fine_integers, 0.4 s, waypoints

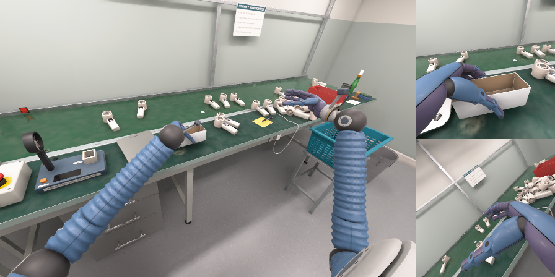R 548 -697 1033, 83 56 -9, 56 -83 2, 116, tips 15 -27 139, 23 111 142, 6 111 142, -11 111 137. L 745 -333 814, 24 -63 -73, -97 -16 -18, 74, tips 15 4 142, 23 -84 142, 6 -85 142, -10 -86 138. Camera 141 -53 1284, 68 -44 -59, -50 -86 8
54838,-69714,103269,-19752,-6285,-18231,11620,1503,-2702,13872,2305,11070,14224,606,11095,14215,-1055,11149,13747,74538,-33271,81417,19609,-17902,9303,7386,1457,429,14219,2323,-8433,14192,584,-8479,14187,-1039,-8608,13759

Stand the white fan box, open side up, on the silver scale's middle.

54824,-69669,103299,-19755,-6300,-18241,11620,1502,-2701,13873,2305,11069,14224,606,11094,14215,-1056,11148,13747,77314,-25680,84538,20171,-17362,9463,5802,1557,-171,14419,2309,-7991,14142,584,-8232,14125,-1035,-8509,13747
